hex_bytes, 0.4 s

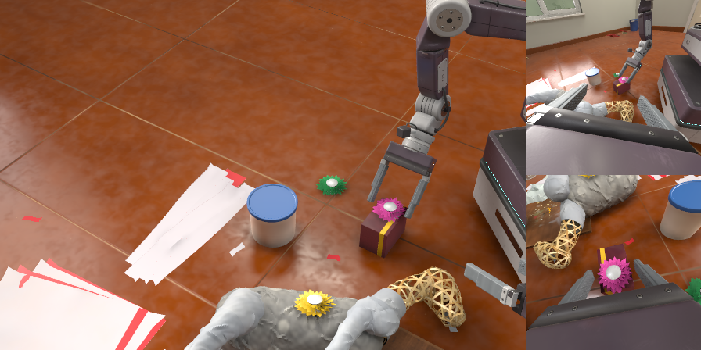R 262 1187 1127, -41 71 -58, -82 1 58, 88. L 375 945 734, -40 39 83, 90 31 29, 110. Camera 1287, -3 69 72, 100 4 0

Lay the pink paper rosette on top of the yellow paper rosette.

7EA7F582B7FB7FE7ED3A28008007FF800800800000
